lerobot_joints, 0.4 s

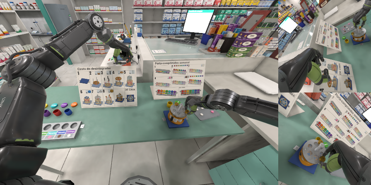R joints 99 57 -105 116 61 -56 55, 497 -200 114, 0 0 -100, 97 26 0, 10, tips 14 28 124, 15 63 126, 7 45 69, -10 41 63, -22 40 56. L joints 105 37 -80 63 106 -78 -22, 604 200 321, 0 0 -100, -64 77 0, 16, tips 17 -25 107, 17 -69 108, 7 -44 74, -10 -41 66, -21 -39 60. Torso joints 454. Base. Camera 108 15 551, 74 14 -66, 19 -98 0
{"right_j1.pos": 99.0, "right_j2.pos": 57.5, "right_j3.pos": -105.3, "right_j4.pos": 116.3, "right_j5.pos": 60.7, "right_j6.pos": -55.8, "right_j7.pos": 54.7, "right_grip.pos": 11, "right_thumb_x.pos": 14.4, "right_thumb_y.pos": 28.4, "right_thumb_z.pos": 124.3, "right_index_x.pos": 15.3, "right_index_y.pos": 62.8, "right_index_z.pos": 125.7, "right_middle_x.pos": 6.6, "right_middle_y.pos": 44.7, "right_middle_z.pos": 69.3, "right_ring_x.pos": -9.8, "right_ring_y.pos": 41.3, "right_ring_z.pos": 62.6, "right_little_x.pos": -21.7, "right_little_y.pos": 40.5, "right_little_z.pos": 56.1, "left_j1.pos": 105.3, "left_j2.pos": 37.3, "left_j3.pos": -80.1, "left_j4.pos": 62.7, "left_j5.pos": 106.5, "left_j6.pos": -77.9, "left_j7.pos": -21.6, "left_grip.pos": 17, "left_thumb_x.pos": 17.1, "left_thumb_y.pos": -24.9, "left_thumb_z.pos": 106.7, "left_index_x.pos": 17.1, "left_index_y.pos": -68.7, "left_index_z.pos": 108.1, "left_middle_x.pos": 6.6, "left_middle_y.pos": -43.5, "left_middle_z.pos": 73.7, "left_ring_x.pos": -10.2, "left_ring_y.pos": -40.6, "left_ring_z.pos": 66.1, "left_little_x.pos": -21.2, "left_little_y.pos": -39.3, "left_little_z.pos": 59.6, "t1.pos": 453.8, "forward.pos": 0.0, "left.pos": 0.0, "turn_left.pos": 0.0}

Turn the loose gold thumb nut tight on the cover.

{"right_j1.pos": 99.1, "right_j2.pos": 57.4, "right_j3.pos": -105.3, "right_j4.pos": 116.3, "right_j5.pos": 60.8, "right_j6.pos": -55.9, "right_j7.pos": 54.7, "right_grip.pos": 12, "right_thumb_x.pos": 2.3, "right_thumb_y.pos": 29.0, "right_thumb_z.pos": 124.2, "right_index_x.pos": 27.6, "right_index_y.pos": 62.6, "right_index_z.pos": 125.6, "right_middle_x.pos": 6.5, "right_middle_y.pos": 44.6, "right_middle_z.pos": 69.0, "right_ring_x.pos": -9.9, "right_ring_y.pos": 41.3, "right_ring_z.pos": 62.3, "right_little_x.pos": -21.1, "right_little_y.pos": 40.6, "right_little_z.pos": 55.2, "left_j1.pos": 105.3, "left_j2.pos": 37.2, "left_j3.pos": -80.2, "left_j4.pos": 62.6, "left_j5.pos": 106.5, "left_j6.pos": -77.9, "left_j7.pos": -21.6, "left_grip.pos": 17, "left_thumb_x.pos": 16.4, "left_thumb_y.pos": -24.8, "left_thumb_z.pos": 106.9, "left_index_x.pos": 17.0, "left_index_y.pos": -67.9, "left_index_z.pos": 108.1, "left_middle_x.pos": 6.6, "left_middle_y.pos": -43.8, "left_middle_z.pos": 73.2, "left_ring_x.pos": -10.3, "left_ring_y.pos": -40.2, "left_ring_z.pos": 65.7, "left_little_x.pos": -20.8, "left_little_y.pos": -39.4, "left_little_z.pos": 59.7, "t1.pos": 453.8, "forward.pos": 0.0, "left.pos": 0.1, "turn_left.pos": 0.0}
